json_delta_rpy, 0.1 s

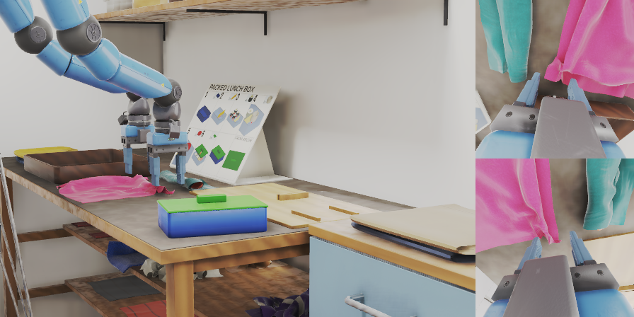R 508 -55 36, 0 0 -100, 100 -10 0, 58. L 543 172 36, 0 0 -100, -99 10 0, 58. Base. Camera -421 -1776 344, 55 83 -13, 83 -55 -1

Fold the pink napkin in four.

{"right": {"position": {"x": -2.0, "y": 3.9, "z": 9.9}, "grip": 0.66}, "left": {"position": {"x": -4.2, "y": -3.3, "z": 9.8}, "grip": 0.66}}
